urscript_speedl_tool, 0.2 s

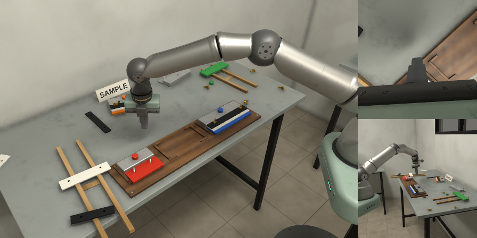R -119 680 853, -1 100 9, 100 1 0, 0. Camera 768, 0 61 79, 100 0 0

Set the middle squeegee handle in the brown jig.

speedl(in_tool([0.265, 0.062, 0.028, 0.05, 0.17, -0.47]), a=5)
rq_move(255)
